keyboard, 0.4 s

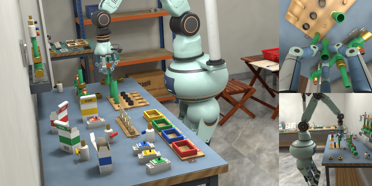R -190 431 1700, 0 100 0, -89 0 -46, 15, tips 0 -16 145, 13 8 145, -13 7 145. Base. Camera 574, -2 30 95, 100 8 0

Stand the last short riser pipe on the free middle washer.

> a39 r23 w23 q16 x15
